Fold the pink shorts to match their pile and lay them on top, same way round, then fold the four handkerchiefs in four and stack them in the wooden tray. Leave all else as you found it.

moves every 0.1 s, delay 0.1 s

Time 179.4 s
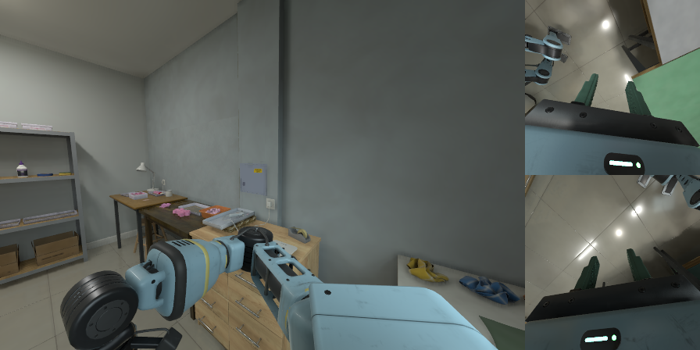C506 R443604304500600500541500409050e493560363 L414604157500600500402500481050e456555092 E420506

B508505439
B507505443
B506505449
B505504455
B505504460
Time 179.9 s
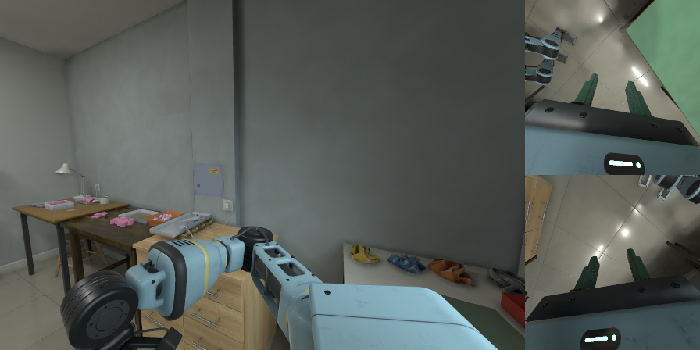C506 R443604304500600500541500409050e493560363 L414604157500600500402500481050e456555092 E420506

B504503466
B503503473
B503502480
B502501486
hold
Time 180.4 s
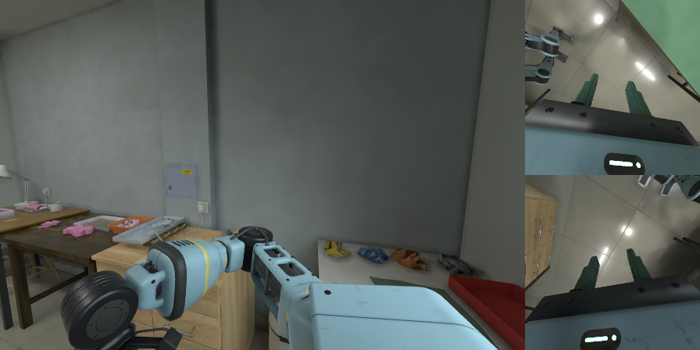C506 R443604304500600500541500409050e493560363 L414604157500600500402500481050e456555092 E420506

hold
hold
hold
hold
hold
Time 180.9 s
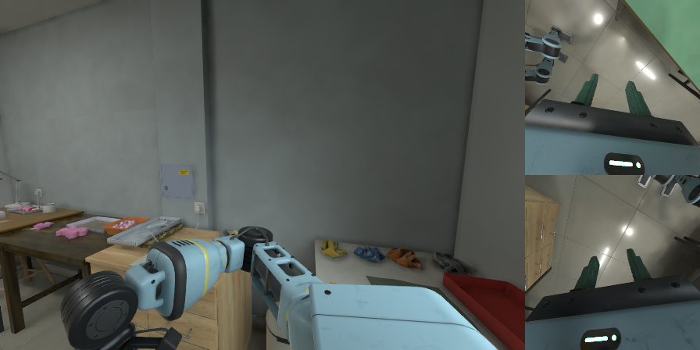C506 R443604304500600500541500409050e493560363 L414604157500600500402500481050e456555092 E420506

E500505
E500517
E500525
E500522
hold
hold
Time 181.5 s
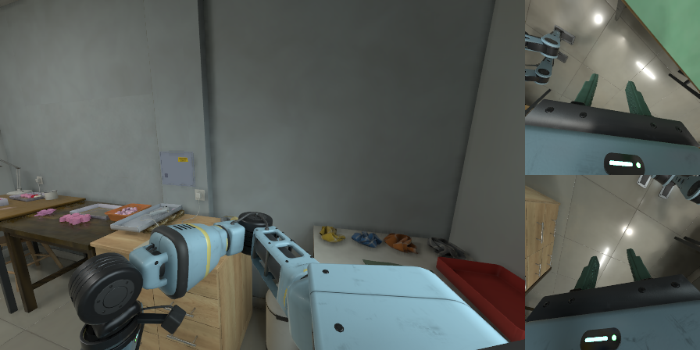C510 R443602304500600500541500409050e493558363 L414602157500600500402500481050e456553092 E420510

hold
hold
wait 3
B500500497
B500499492
B500499485
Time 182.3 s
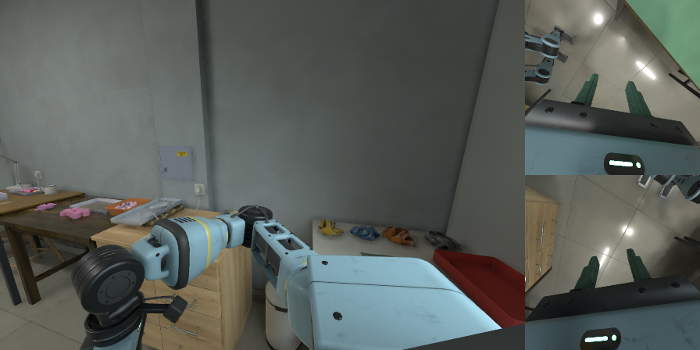C511 R443601304500600500541500409050e492557363 L414601157500600500402500481050e457553092 E420511

B500498479
B500498472
B500497466
B500497460
B500497455
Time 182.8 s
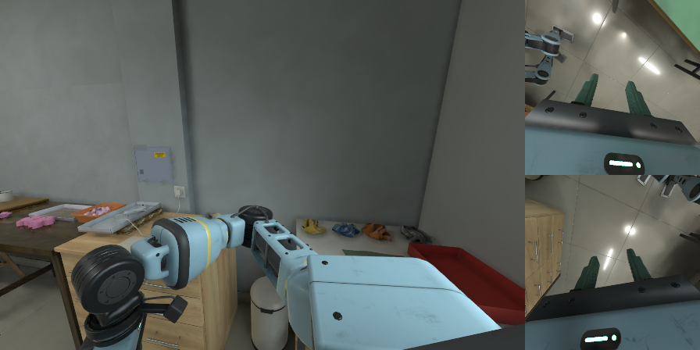C511 R443601304500600500541500409050e491558362 L414601157500600500402500481050e458553091 E420511

B500496450
B500495444
B500495439
B500495435
B499495432
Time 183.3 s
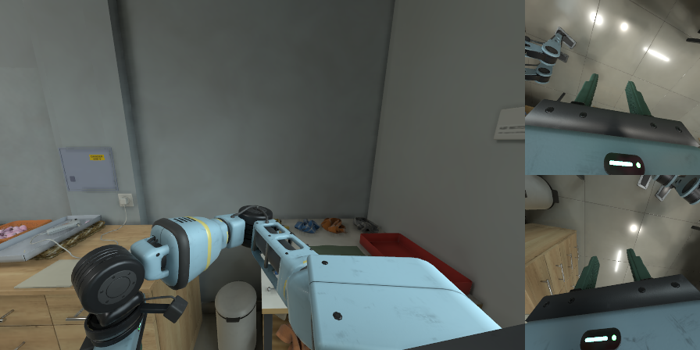C511 R443601304500600500541500409050e489557361 L414601157500600500402500481050e459553090 E420511

B499495428
B500494424
B500494421
B500494419
B500494418
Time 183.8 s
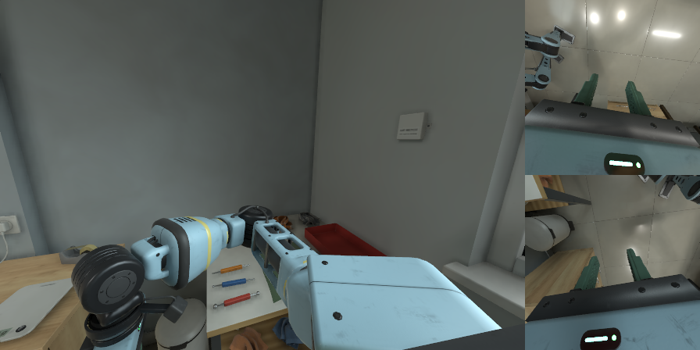C511 R443601304500600500541500409050e489557361 L414601157500600500402500481050e460553089 E420511

B500493417
B499493416
B499493415
B500494415
B500494416
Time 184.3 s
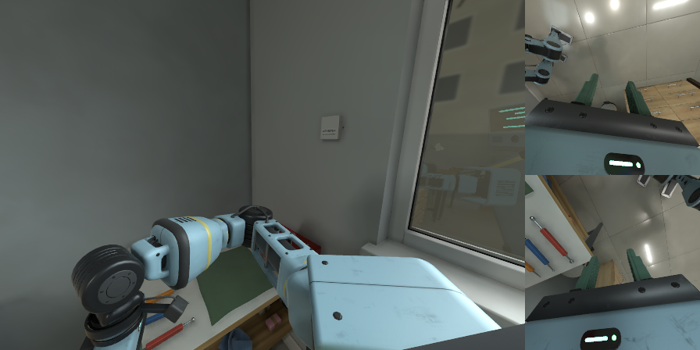C511 R443601304500600500541500409050e488557361 L414601157500600500402500481050e460553089 E420511

B500494418
B500493419
B500494421
B499494424
B499494427
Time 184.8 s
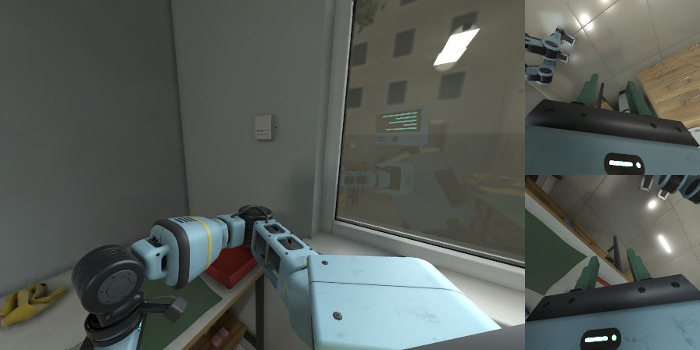C511 R443601304500600500541500409050e489557361 L414601157500600500402500481050e460553089 E420511

B500494430
B500495434
B500496439
B500496444
B500496449
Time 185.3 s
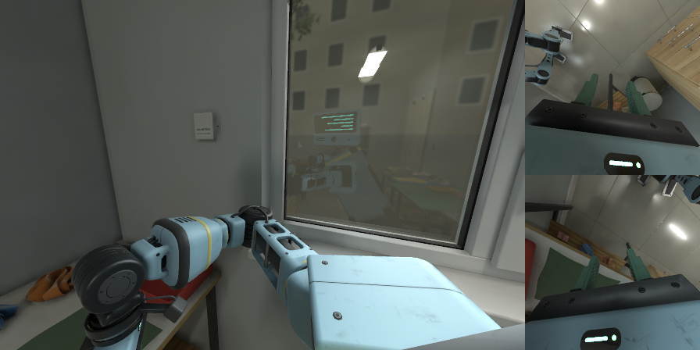C511 R443601304500600500541500409050e490557362 L414601157500600500402500481050e459553090 E420511

B500496454
B500497459
B500497465
B500498471
B500498477
